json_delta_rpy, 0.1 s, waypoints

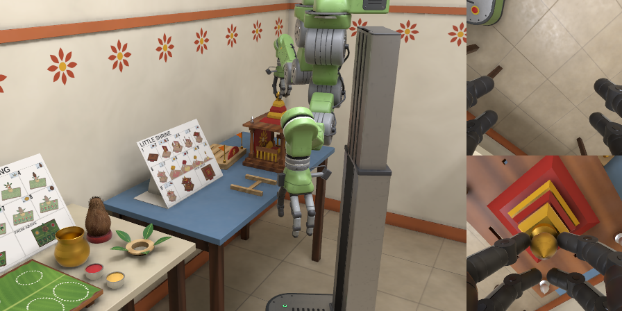R 157 -712 348, 0 1 -100, 44 -90 0, 23, tips 19 -20 147, 18 19 147, -18 10 143, -18 -10 144. L 182 560 312, 0 0 -100, -27 96 1, 92, tips 19 54 147, 18 -54 147, -18 -54 146, -18 54 147. Base. Camera 286 1676 895, 4 -94 -34, -100 -5 0

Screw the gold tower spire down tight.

{"right": {"position": {"x": 8.4, "y": -7.6, "z": 0.0}, "rotation": {"roll": -0.3, "pitch": 0.1, "yaw": 40.7}, "thumb": {"thumb_x": -1.0, "thumb_y": 1.0, "thumb_z": -0.2}, "index": {"index_x": 0.0, "index_y": 0.3, "index_z": 0.0}, "middle": {"middle_x": 0.0, "middle_y": 6.8, "middle_z": 2.0}, "ring": {"ring_x": 0.0, "ring_y": -7.1, "ring_z": 2.0}}, "left": {"position": {"x": -0.1, "y": -0.1, "z": -0.2}, "rotation": {"roll": -0.1, "pitch": -0.2, "yaw": 0.0}, "thumb": {"thumb_x": 0.0, "thumb_y": 0.1, "thumb_z": 0.0}, "index": {"index_x": 0.0, "index_y": 0.3, "index_z": 0.0}, "middle": {"middle_x": 0.0, "middle_y": 0.3, "middle_z": 0.0}, "ring": {"ring_x": 0.0, "ring_y": -0.3, "ring_z": 0.0}}, "base": {"forward": -0.1, "left": -0.4, "turn_left": 0.0}}
